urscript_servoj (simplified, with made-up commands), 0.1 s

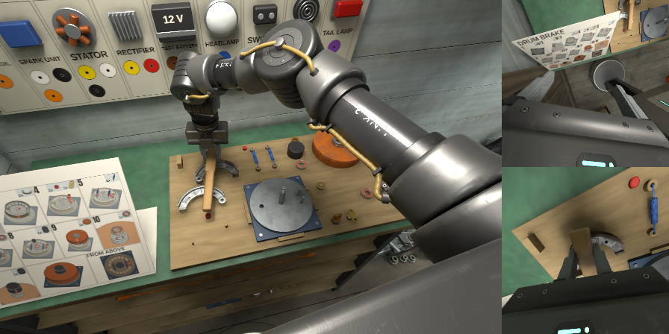R joints 95 -5 -126 52 -62 26 -12, 637 -66 76, 0 0 -100, -28 -96 0, 29. L joints 0 138 35 118 -66 54 120, 372 344 496, 16 -15 -97, -55 -83 4, 110. Torso joints 739. Base. Head -18 50. Camera 123 -22 630, 61 -20 -77, -31 -95 0
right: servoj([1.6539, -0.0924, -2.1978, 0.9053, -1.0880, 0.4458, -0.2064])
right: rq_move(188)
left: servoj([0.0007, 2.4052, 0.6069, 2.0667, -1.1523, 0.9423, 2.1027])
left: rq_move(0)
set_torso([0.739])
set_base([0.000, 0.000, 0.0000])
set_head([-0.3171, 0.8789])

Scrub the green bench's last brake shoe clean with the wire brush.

right: servoj([1.6906, 0.0558, -2.1727, 1.1382, -1.0620, 0.3527, -0.1512])
right: rq_move(255)
left: servoj([0.0019, 2.4081, 0.6055, 2.0615, -1.1549, 0.9463, 2.0973])
set_torso([0.737])
set_base([0.000, 0.000, -0.0002])
